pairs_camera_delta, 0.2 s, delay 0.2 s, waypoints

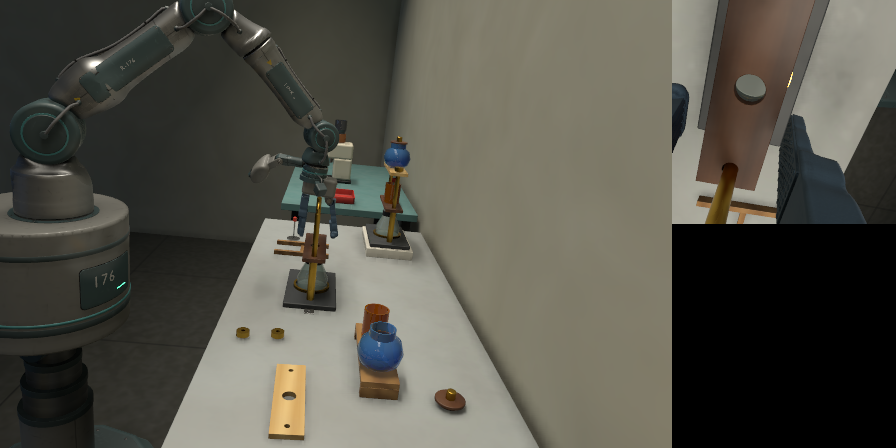R -82 18 1304, -18 94 28, -98 -17 -7, 67. Base. Camera 557, 10 -95 -29

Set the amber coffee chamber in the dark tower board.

position x=-18 y=-97 z=-29 rotation rx=+0.0 ry=+0.0 rz=+0.2 | base forward=-1 left=+0 turn_left=+0.0
